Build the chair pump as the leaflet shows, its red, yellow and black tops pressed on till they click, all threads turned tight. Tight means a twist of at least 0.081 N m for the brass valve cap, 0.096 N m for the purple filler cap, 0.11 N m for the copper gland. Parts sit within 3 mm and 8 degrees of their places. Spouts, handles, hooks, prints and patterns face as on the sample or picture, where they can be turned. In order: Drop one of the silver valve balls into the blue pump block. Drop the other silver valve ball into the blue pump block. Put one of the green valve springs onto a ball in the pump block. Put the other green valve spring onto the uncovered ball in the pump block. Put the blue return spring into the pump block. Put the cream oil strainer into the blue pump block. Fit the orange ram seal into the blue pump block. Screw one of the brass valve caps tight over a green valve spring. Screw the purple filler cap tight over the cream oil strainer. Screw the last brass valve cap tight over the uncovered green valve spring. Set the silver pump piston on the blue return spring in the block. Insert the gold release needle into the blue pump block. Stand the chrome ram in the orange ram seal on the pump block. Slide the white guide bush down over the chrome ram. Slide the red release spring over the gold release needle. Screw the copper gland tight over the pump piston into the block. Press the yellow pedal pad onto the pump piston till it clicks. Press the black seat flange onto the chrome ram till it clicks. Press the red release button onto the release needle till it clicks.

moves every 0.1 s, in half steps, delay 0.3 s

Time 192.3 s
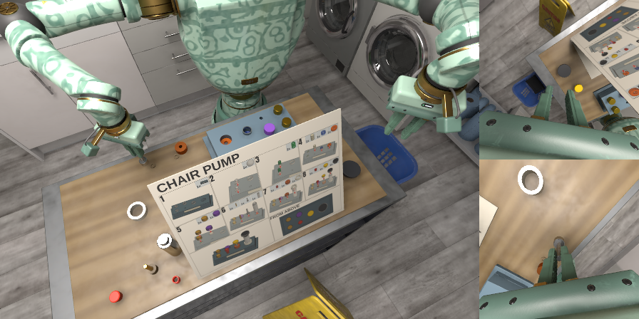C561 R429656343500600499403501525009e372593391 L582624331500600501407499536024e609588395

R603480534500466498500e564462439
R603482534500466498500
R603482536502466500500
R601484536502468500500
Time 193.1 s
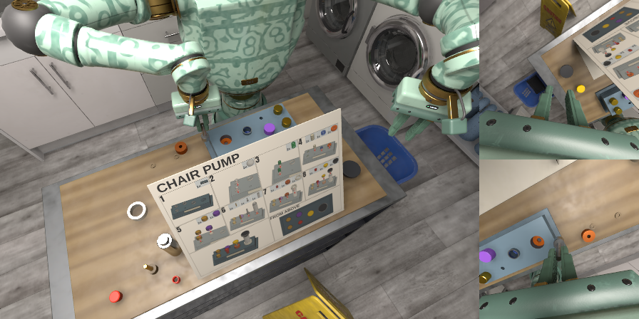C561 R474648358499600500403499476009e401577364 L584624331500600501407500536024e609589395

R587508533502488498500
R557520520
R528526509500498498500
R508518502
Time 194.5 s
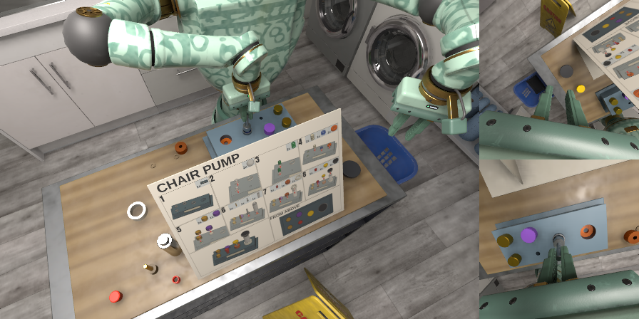C561 R501652368500600500409500459009e433575354 L584624331500600501407500536024e609589395

R500508502
R500508502
R500508500
R500508500
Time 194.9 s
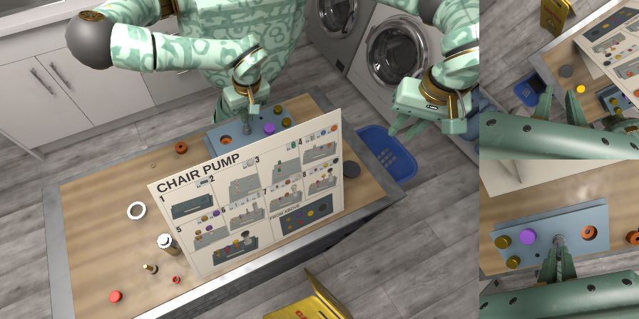C561 R501654368500600500409500459009e434577353 L584624331500600501407500536024e609589395

R500508502
R500510502
R498510502
R498508500
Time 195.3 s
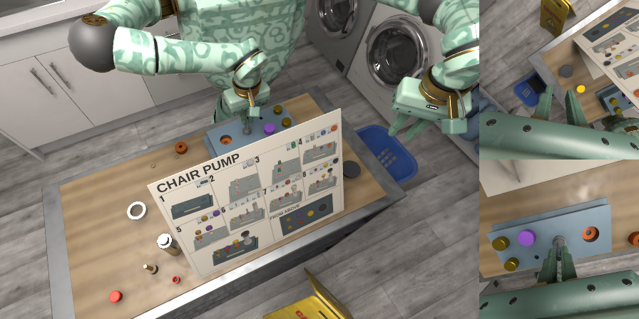C561 R501656368500600500409500459009e434578353 L584624331500600501407500536024e609589395

R500506500
hold
R500502502
hold
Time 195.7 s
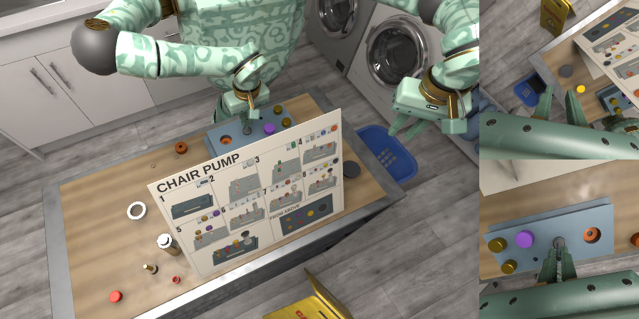C561 R501659368500600500409500459009e435580353 L584624331500600501407500536024e609589395

hold
R500498500
hold
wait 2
R500500502500500500511
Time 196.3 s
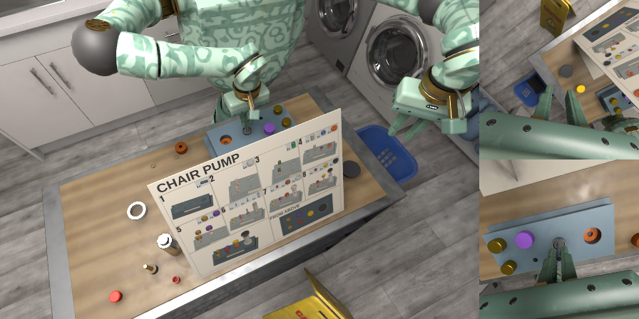C561 R501659368500600500409500459009e435580353 L584624331500600501407500536024e609589395

hold
hold
hold
R500488502
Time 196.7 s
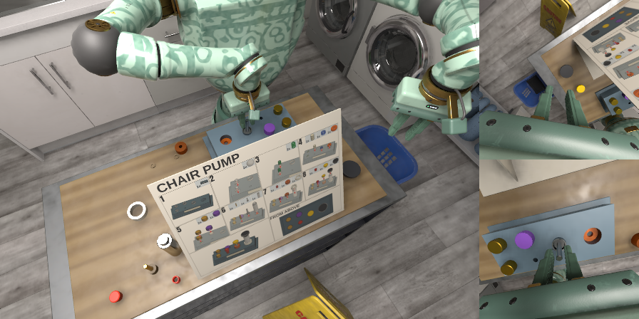C561 R501659368500600500409500459020e435580353 L584624331500600501407500536024e609589395

R500476502
R500470502
R498468500498500498500
R490468494490498494500
R481472487480492491500
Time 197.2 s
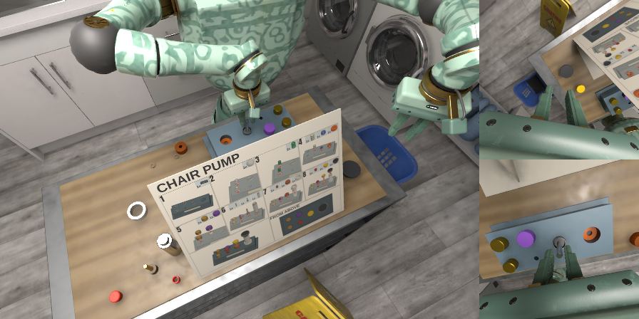C561 R502657368500600500409500459020e435578353 L584624331500600501407500536024e609589395

R473482479470482491500 L500498502
R467492477466468491500
R465498479474452499500
R465502483486440511500
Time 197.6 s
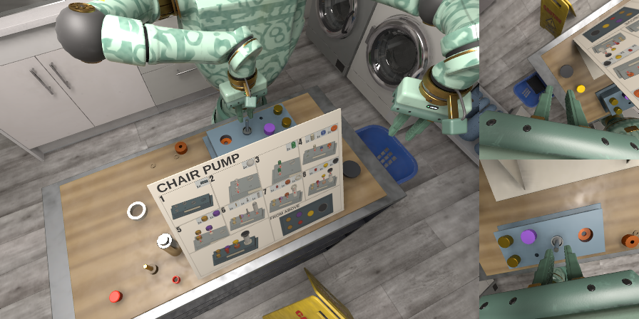C561 R499650366504600492410500456020e430573355 L584624331500600501407500536024e609589395

R468504489501432518500
R470504493511430524500
R470504495517430523500
R472504497521434519500
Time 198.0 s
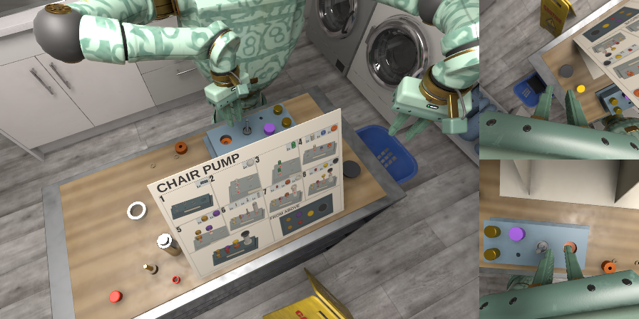C561 R492649362511597476430491429020e419576357 L584624331500600501407500536024e609589395

R478502497521448515500
R484502499516464509500
R490500500508482504500
hold
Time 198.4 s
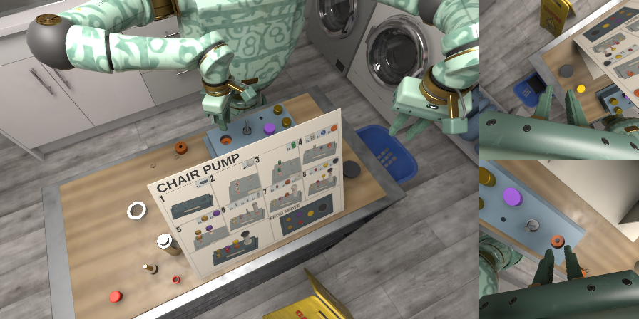C561 R485650360504600492478494403020e412581358 L584624331500600501407500536024e610589395

hold
hold
B500499500
B501492504
